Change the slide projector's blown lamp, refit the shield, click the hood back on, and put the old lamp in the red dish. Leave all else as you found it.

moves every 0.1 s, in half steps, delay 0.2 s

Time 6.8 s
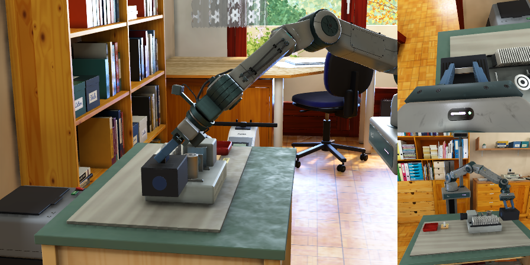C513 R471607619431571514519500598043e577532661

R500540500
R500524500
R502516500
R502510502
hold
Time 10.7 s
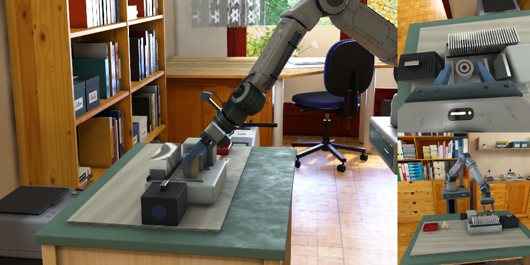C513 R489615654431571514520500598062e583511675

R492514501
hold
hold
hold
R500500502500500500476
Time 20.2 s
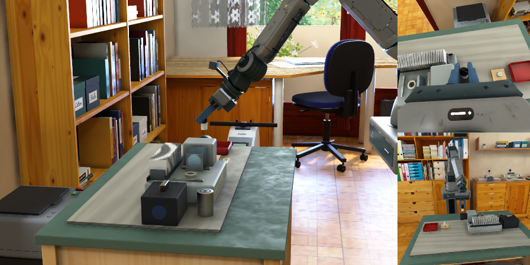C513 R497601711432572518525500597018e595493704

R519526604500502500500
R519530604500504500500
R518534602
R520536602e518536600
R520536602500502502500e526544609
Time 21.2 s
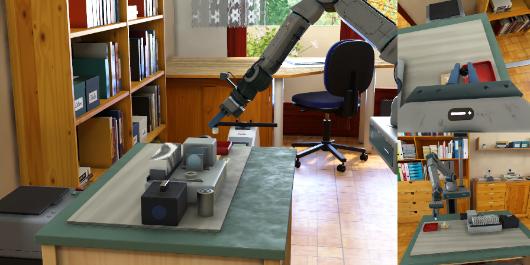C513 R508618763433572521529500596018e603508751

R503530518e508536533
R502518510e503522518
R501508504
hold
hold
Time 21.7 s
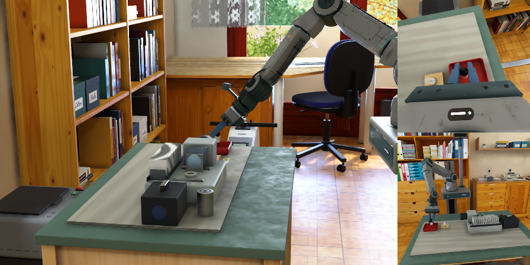C513 R509627770433571521529500596018e607520764

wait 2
R500514500
R500530500
R500536500
R500528500
R500520498
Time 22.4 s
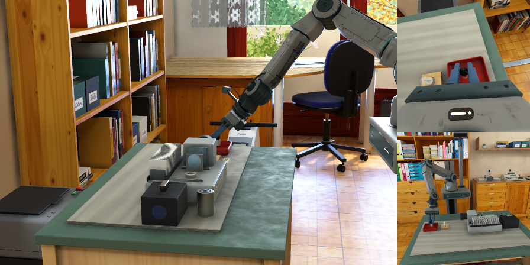C513 R509631770433571521530500596018e606523765

R500514500e502518510
R500508500e504514509
hold
hold
hold
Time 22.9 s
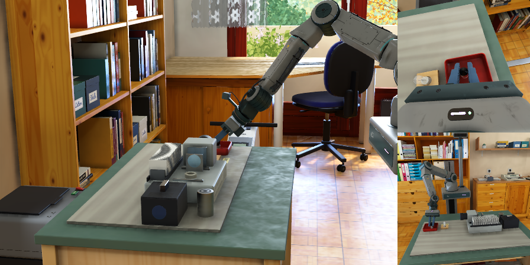C513 R509635770433571521530500596018e606528768

R500500500500500500522
hold
hold
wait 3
R509486496
R519470493
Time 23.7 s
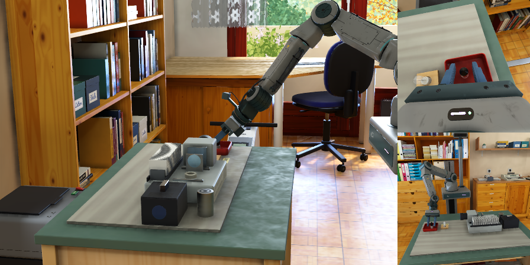C513 R509636770433571521530500596040e606528768

R528452489
R529450483
R517464456500496500500
R497486427500490498500
R484504413500488498500
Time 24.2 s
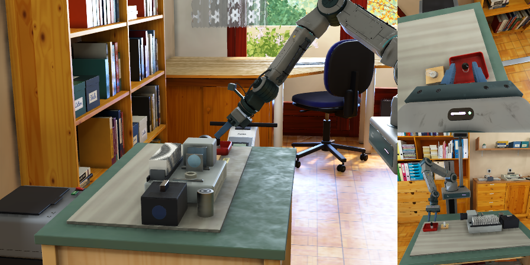C513 R515626767433571521530500596040e611520766

R483510416500490500500
R486508433500492500500
R489506451500494500500
R493504471500496500500
R497502484
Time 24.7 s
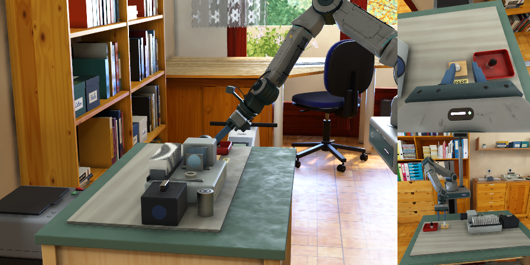C513 R511627748432572515521500598040e605518761

R499500492
hold
hold
hold
hold
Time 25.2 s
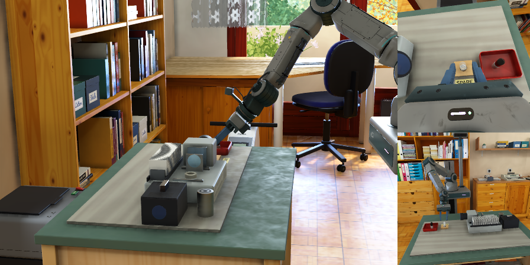C513 R510627744432572514520500598040e603519760

R492510499
R483522497
R479530496
R479530498
R482526501
R484522503
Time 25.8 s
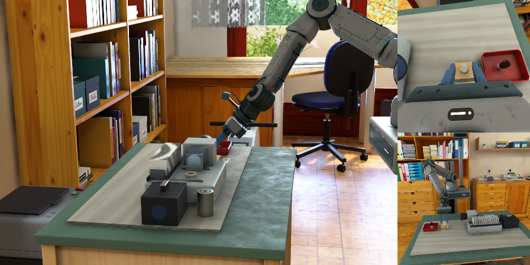C513 R507632744432572514520500598040e600522760

R488516502
R492510499
hold
R500500500
R500500502500500500474
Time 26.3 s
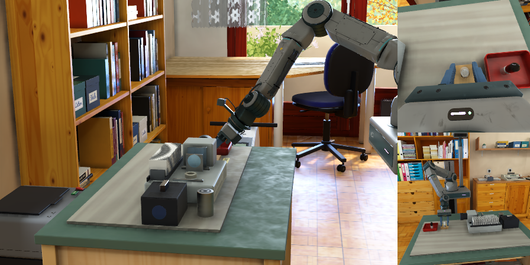C513 R504636744432572514520500598040e597528760

R500500500
hold
hold
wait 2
R500486500
R500470500
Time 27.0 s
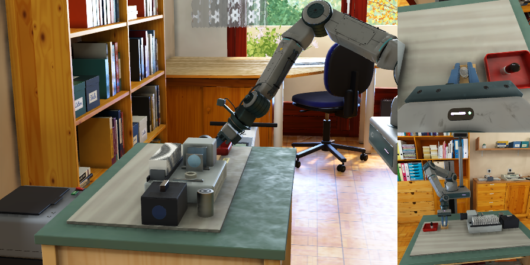C513 R504636744432572514520500598018e597528760

R500450500
R501436496
R496422478
R493416459
R489418439
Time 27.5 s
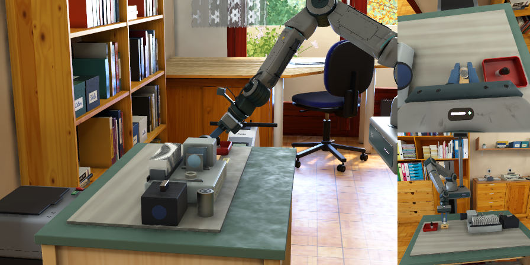C513 R504625744432572514520500598018e599519756

R487424427e501436429
R485432417
R484442411
R481456404
R480470400
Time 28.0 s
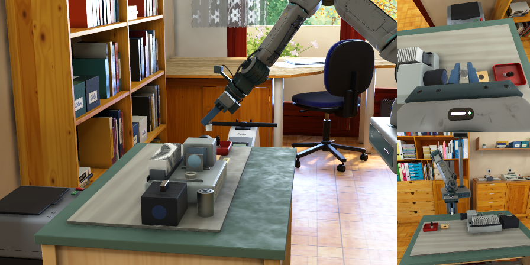C513 R500606726432572514520500598018e600502739

R479486396
R481494394
R481500394e467516453
R479500394
R479502394
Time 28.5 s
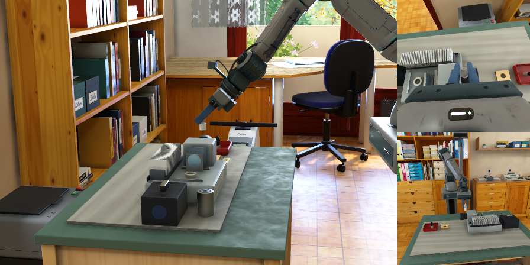C513 R495600700432572514520500598018e594498722

R479500392
R480500392500498500500
R481502396e468530449
R483520406e465540453
R485538419e463546454
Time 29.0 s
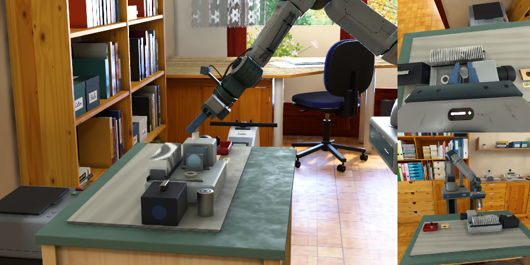C513 R490600672432572514519500598018e586504708

R489552437498500500500e466548459
R494556454e470546469
R496554476
R498544490
R500532500
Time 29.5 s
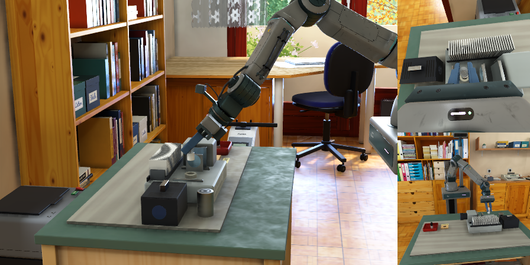C513 R487612655432572513520500598018e577515697

R502520500
R500508500
R500502500
hold
hold
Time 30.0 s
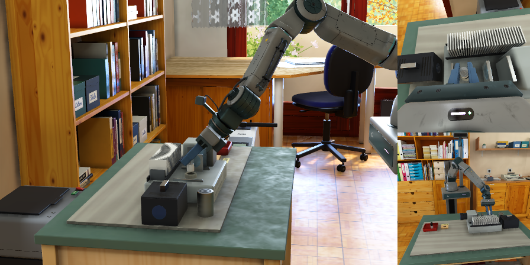C513 R486618655432572513519500598018e574520695

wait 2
R500502502
R500506502
R500508502
R500510500
R500510500
R500512500
R500512500
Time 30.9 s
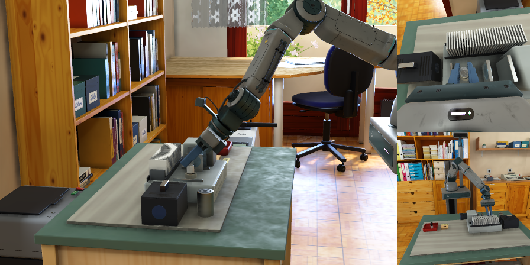C513 R486619655432572513519500598018e574521695

R500516500
R500502500
hold
hold
hold
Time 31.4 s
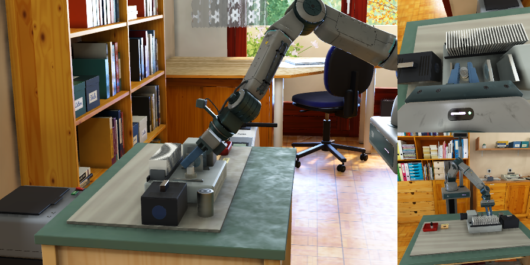C513 R486620655431571513519501598018e574521695

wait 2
R500496500
R502492502
R500488500
R500490500
hold
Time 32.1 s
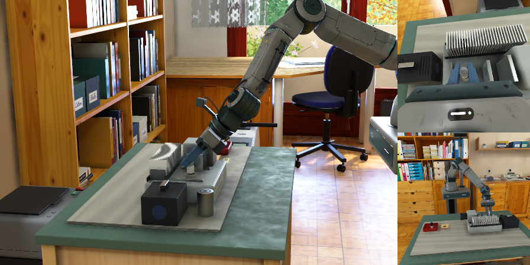C513 R487619655432572513519500598018e574521695

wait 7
R500502502
R500506502
R502510500
R502510500
R500510500
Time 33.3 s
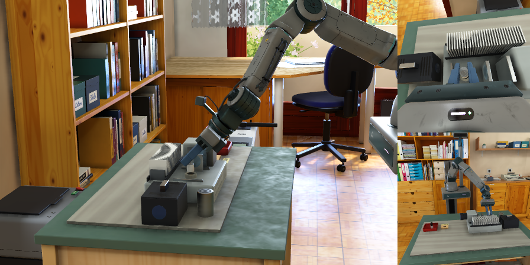C513 R486619655432572513519500598018e574520695

R500510500
R500510500
R500510498
R500510498
R500508500
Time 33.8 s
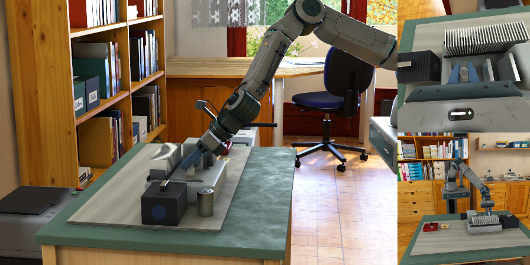C513 R486621655432572514519500598018e574522694

hold
hold
R500504500500500498522
hold
hold
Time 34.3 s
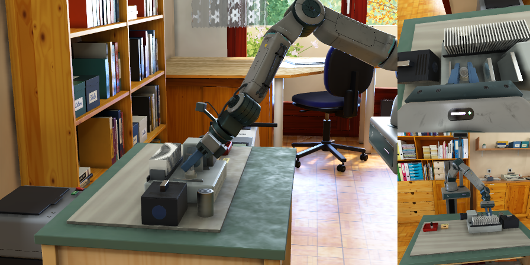C513 R486622655431572513519500598018e573523694

R500498500
hold
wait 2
R510484500
R522468496500500500523
R533452490
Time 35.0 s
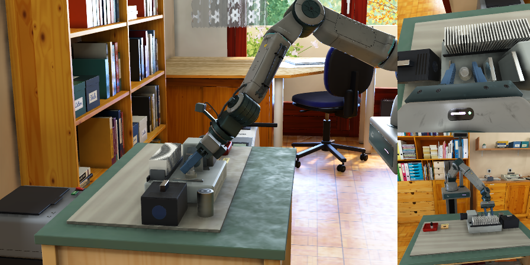C513 R486623655432572513519500598040e573523694

R539450479e522460498
R536468449e513480479
R529492422e500506455
R525512402e493522438
R523518400e490532435
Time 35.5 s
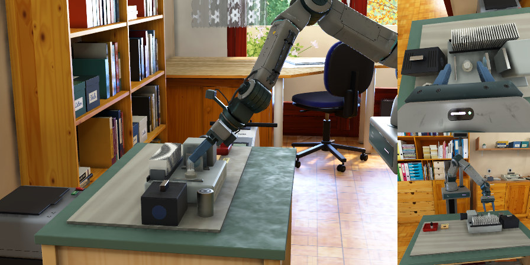C513 R494613650432572513519500598063e578514693

R522528407500500502500e490538435
R517536416e491544437
R513536437500500502500e493540448
R509530458500500502500e494532465
R504520477500500502500e496522478
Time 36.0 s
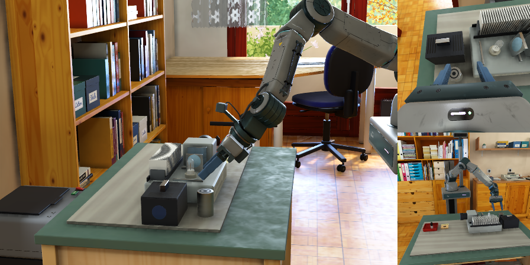C513 R499619625432572514519500598063e576523677

R503512485e498514488
hold
hold
hold
R500500500
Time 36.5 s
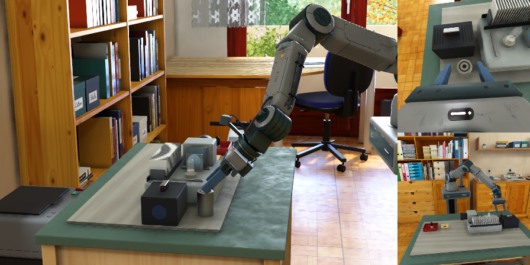C513 R501624619431571514520500598063e575528671

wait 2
R494514501
R486528502
R482538503
R482536503
R484532503
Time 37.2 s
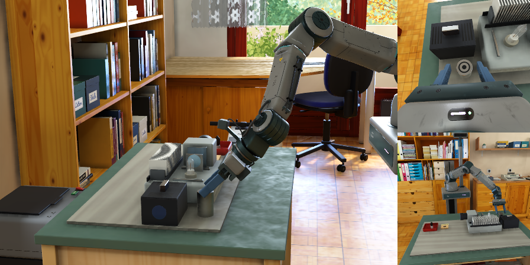C513 R499627619431571514520500598063e574530671

R486528502
R490520502
R492512501
R496506501
hold
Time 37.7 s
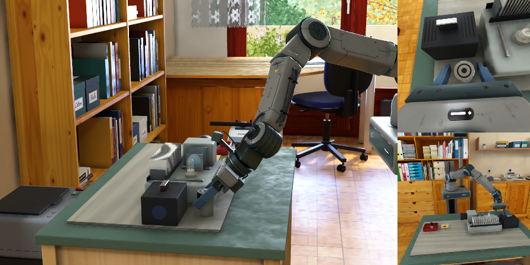C513 R495634620431571514520500598063e572537669

hold
R500498500500500500475
hold
hold
hold
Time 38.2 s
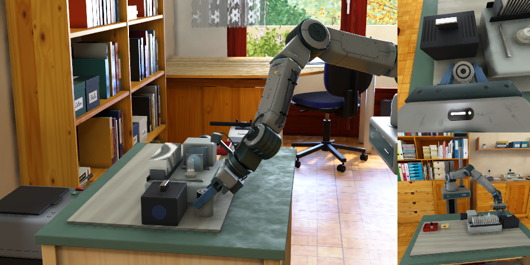C513 R495635620431571514519500598041e572538669

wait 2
R500482502
R500460502
R500434500e509458517
R500418502e512450520
R495412519e514442530
R491414538e515440540
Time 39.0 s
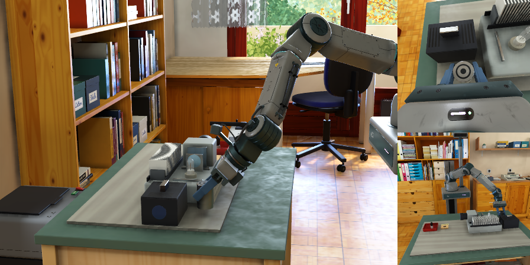C513 R495628620431571514519500598042e573533671

R483426562e515444552
R477438577e515450558
R475448586e513456561
R476456584e513462559
R478470581e512472553
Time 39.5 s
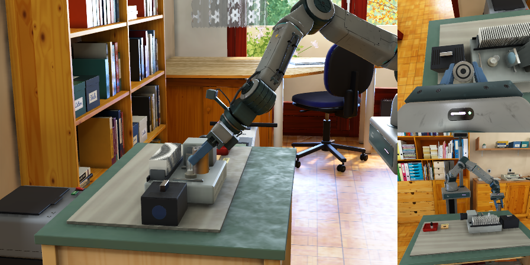C513 R492608631431571514519500598042e577518682

R479486575e508482545
R482504568e503494538
R486522557e495504529
R490542534e488518514
R496556513e482530501
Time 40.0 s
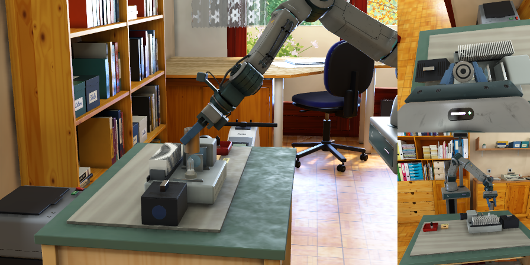C513 R487602651431571514520500598042e579512695

R500558500
R500546500
R500530502
R502518500
hold
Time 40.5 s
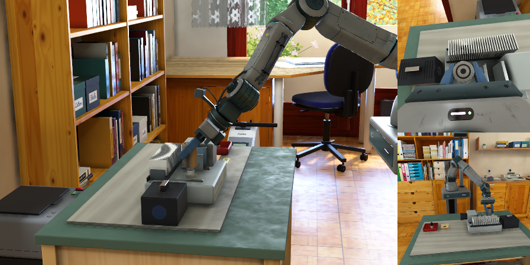C513 R485614656431571514520500598042e576518696

hold
hold
R500500500
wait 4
R502502498
R502504498
R502508500
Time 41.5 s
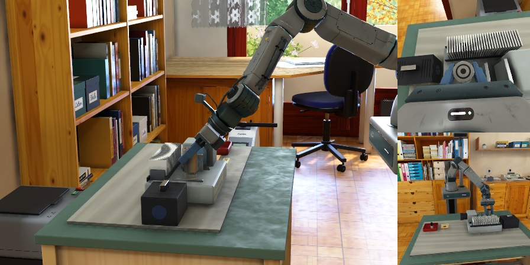C513 R485616656431571514520500598042e575519696

R502510500
R502510500
R500510500
R500510502
R500510500
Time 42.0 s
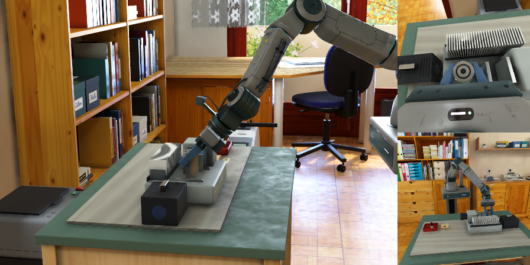C513 R486618655431571514520500598042e574521695

R500510500
R500508500
hold
hold
R500500500500500500521
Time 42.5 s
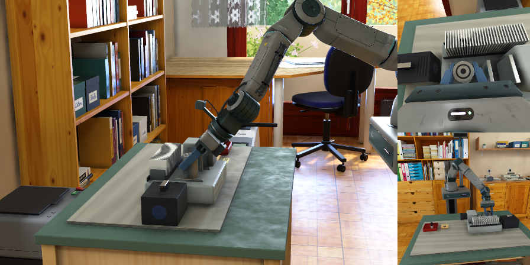C513 R486621655431571514519500598042e573522695

hold
hold
hold
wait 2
R504482499
R510462498500500500503
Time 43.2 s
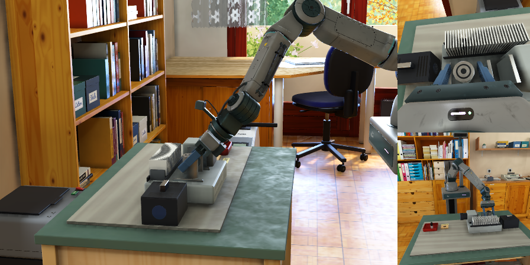C513 R486621655431571514519500598063e573522695

R513438492e519462507
R511432480
R493450450
R475476419
R464498401
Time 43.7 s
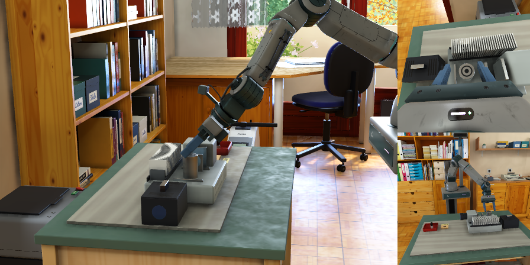C513 R488609653431571514520500598066e577515695

R463504399e478560433
R467510404e480568433
R468516412e486568431
R473516430e491560441
R481510449
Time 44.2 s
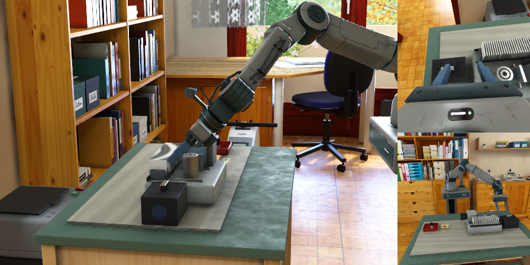C513 R479609628431571514520500598066e573527680

R488506470
R494504481
hold
R500500498
hold
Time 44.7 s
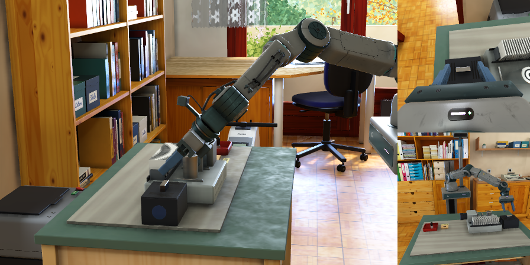C513 R475611618431571514520500598066e572537669

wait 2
R492512499
R483524497
R481536497
R482536499
R488532500
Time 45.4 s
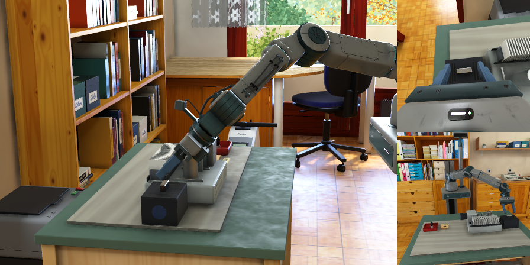C513 R473614617431571514520500598066e572540668

R494530499
R498520500
R498514500
hold
hold
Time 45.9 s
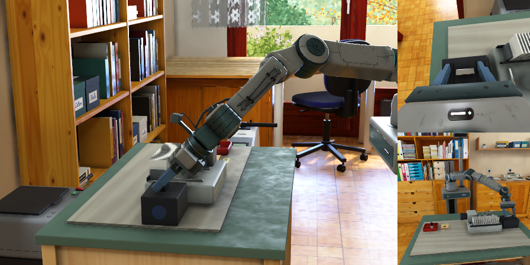C513 R471622617431571514519500598066e571548665

hold
R500500502500498500460
R500500502500498500460
R500500502500500500460
R500500500500500500460
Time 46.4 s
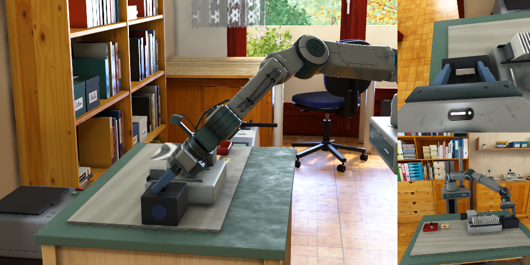C513 R470622617431571513519500598051e571548665

R500498500500500500490
R500498500500500500490
R500498500500500500490
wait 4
R500478500
R500454500
R500422502e504458513
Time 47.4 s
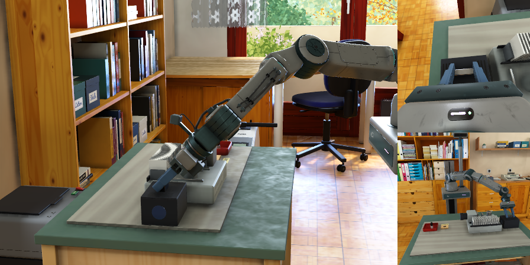C513 R470622617431571513519500598043e571548665

R503406506e506448521
R510400523e509428537
R518404545e512414553
R524412567500502500500e518408568
R531424580e524410575
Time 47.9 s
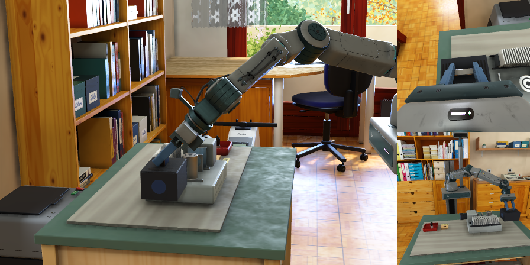C513 R471604619431571513519500598043e572536670

R536446589
R537466595
R538484597
R538498597e533446569
R534514587e525462559
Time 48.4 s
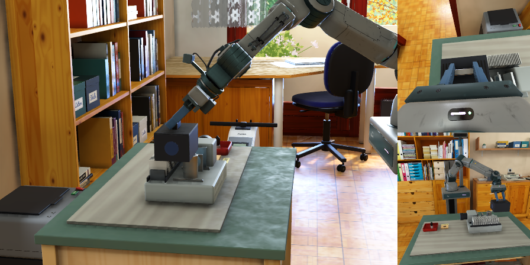C513 R479587639430570514519500598043e579514689

R527530570e516480542
R515552540e499504518
R507566515e482524503
R502566502
R500554498
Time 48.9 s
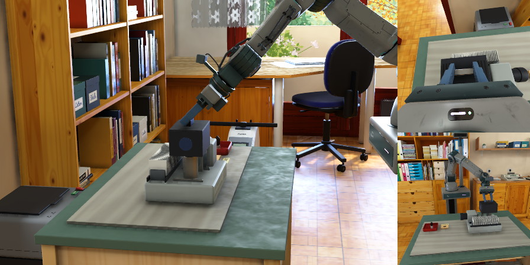C513 R487592659431571514520500598043e584506701

R500536500
R500520500
R500508500
hold
hold
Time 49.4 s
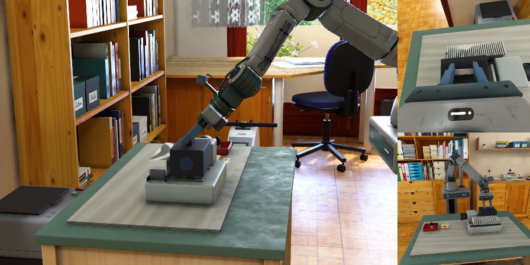C513 R487604659431571514520500598043e579511700

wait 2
R502500502
R504502501
R504504501
R502508500
R500510500
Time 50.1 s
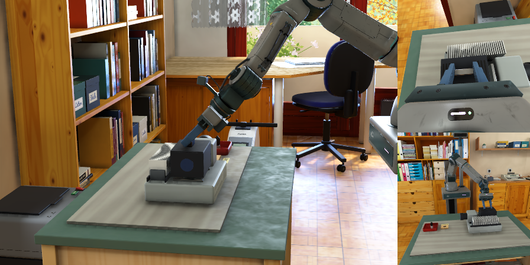C513 R487605659431571514520500598043e579512700

R500512500
R500510500
R502510500
R500510500
R500512500
